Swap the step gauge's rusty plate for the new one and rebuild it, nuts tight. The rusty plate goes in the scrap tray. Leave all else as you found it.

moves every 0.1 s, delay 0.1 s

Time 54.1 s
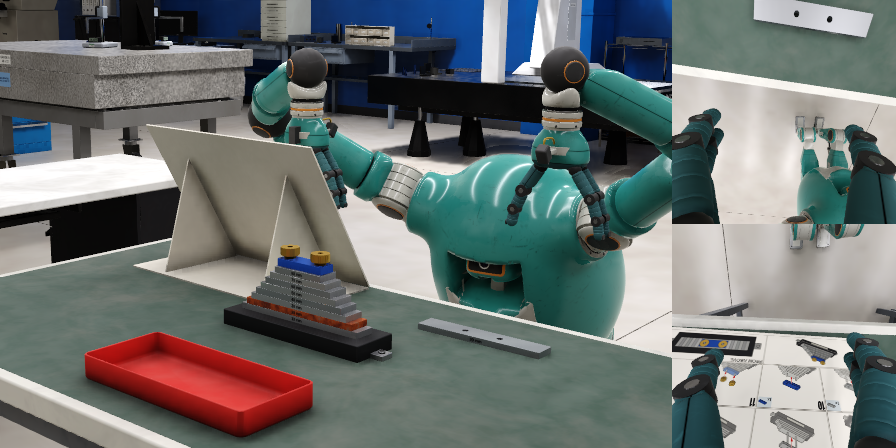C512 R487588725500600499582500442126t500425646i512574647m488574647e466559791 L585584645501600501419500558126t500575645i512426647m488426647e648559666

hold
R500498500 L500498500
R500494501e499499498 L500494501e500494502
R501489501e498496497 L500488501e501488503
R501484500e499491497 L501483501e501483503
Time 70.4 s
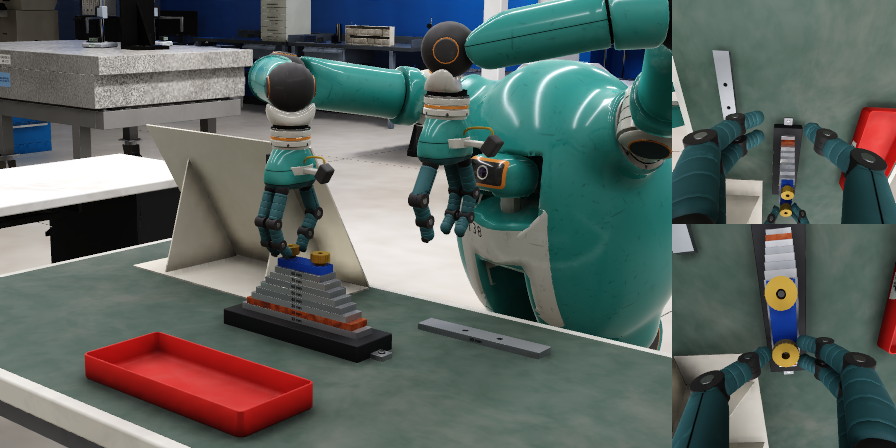C512 R483588630500600500425500433029t500477645i512522646m488523647e476533705 L535574592500600500435500424042t500530646i512471647m488471647e608503581

R500500500500559500500i500501500
R500500499500558500500
R500500499500558500500
R500500499501559500500
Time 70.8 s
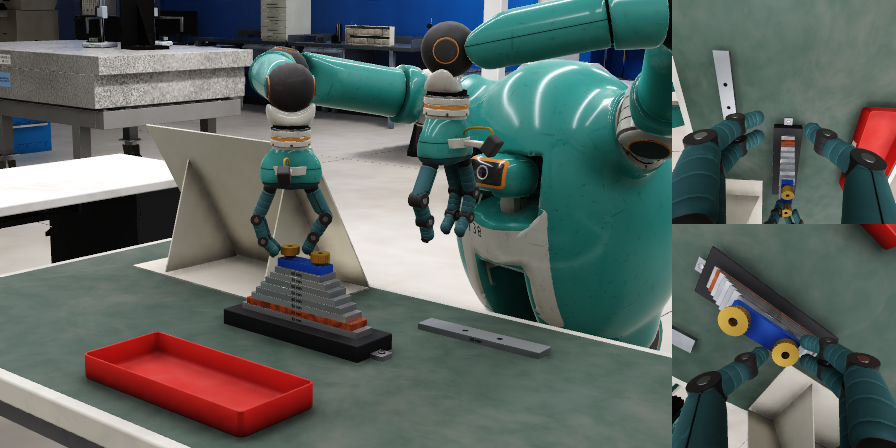C512 R483588630500600499401500515033t500475645i512525647m488525647e476531705 L535574592500600500435500424042t500530646i512471647m488471647e608503581

R500500500501559500500e502492499
R500500499500558500500
R499499500500558500500
R499499500500559500500
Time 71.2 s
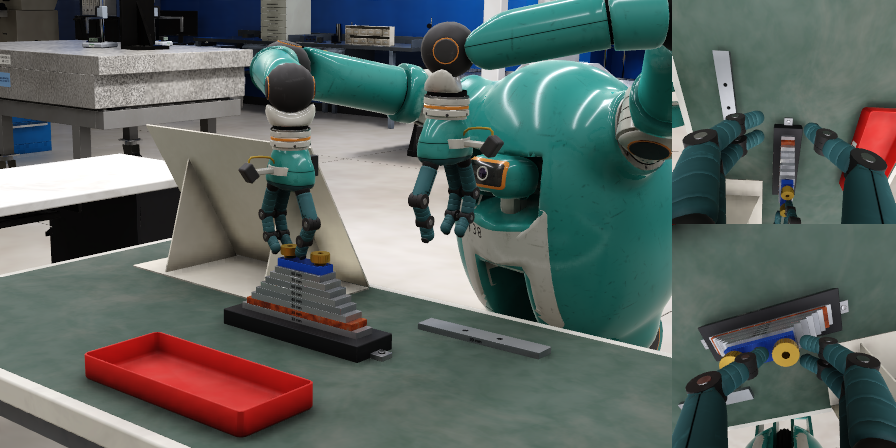C512 R483588629500600500449500586033t500475645i512525647m488525647e477529704 L535574592500600500435500424042t500530646i512471647m488471647e608503581

R499500500500559500500
R500500500501558500500
R499500500501558500500e503492500
R499500500500559500500
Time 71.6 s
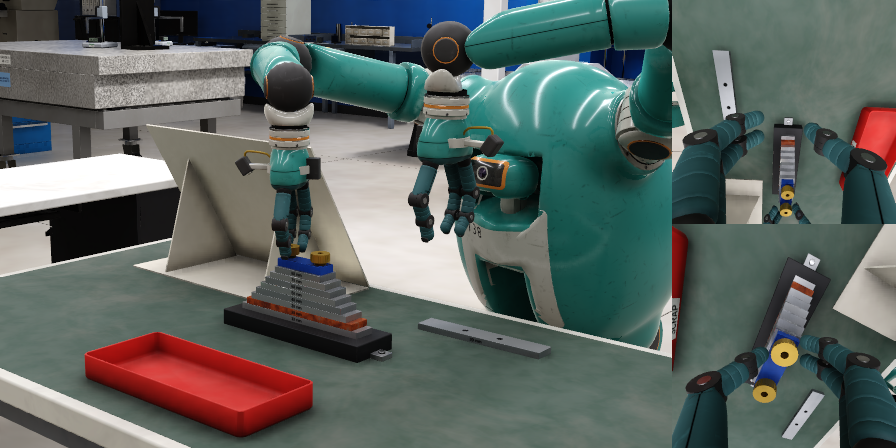C512 R483588630501600500534500594033t500475645i512525647m488525647e477527704 L535574592500600500435500424042t500530646i512471647m488471647e608503581

R499500500500559500500
R500501501501558500500
R500500501501558500500
R500499501500559500500
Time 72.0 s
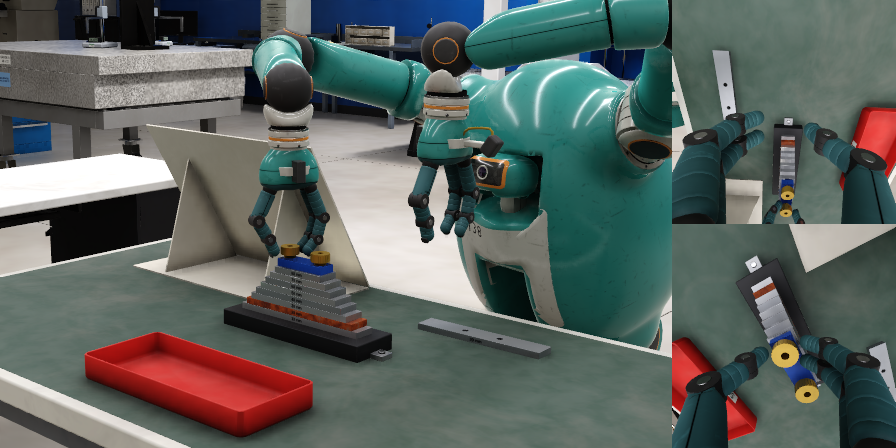C512 R482588630501600500594500533033t500475645i512525647m488525647e478524704 L535574592500600500435500424042t500530646i512471647m488471647e608503581

R500499501500559500500e503490500
R500500501500559500500
R500500500501558500500
R500500500501554500500
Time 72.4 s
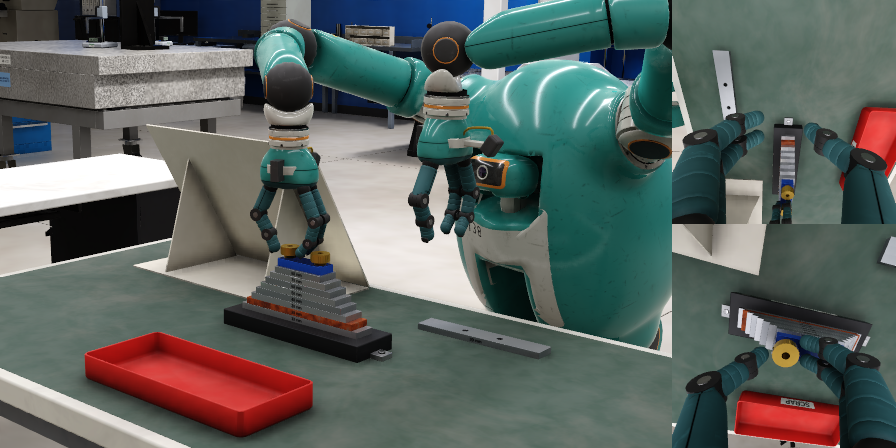C512 R482588630500600499585499448033t500475645i512525647m488525647e479520704 L535574592500600500435500424042t500530646i512471647m488471647e608503581

R501500500500534500500
R500500501500512500500
R500500501500502500500
R500500500
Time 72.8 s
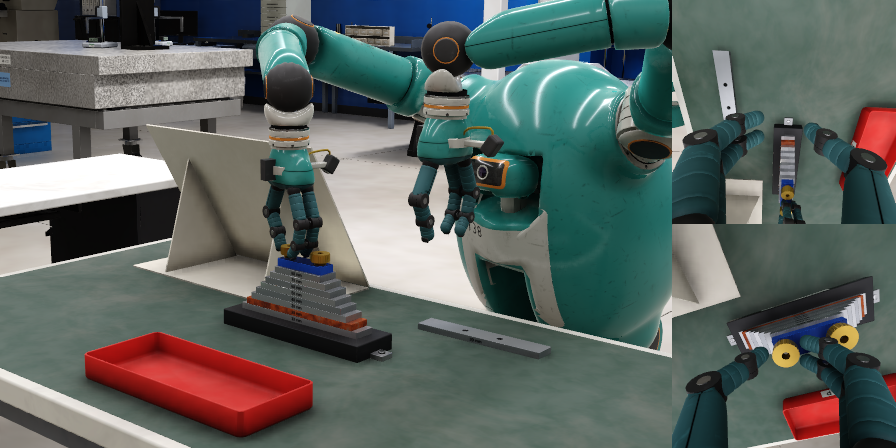C512 R482588630500600500557500418033t500475645i512525647m488525647e480518704 L535574592500600500435500424042t500530646i512471647m488471647e608503581

hold
Rt500503501i500496500m500495500
Rt500504501i500495500m500494500
R500500500500499500500t500504500i500495500m500494500
Rt500505500i500495500m500496500
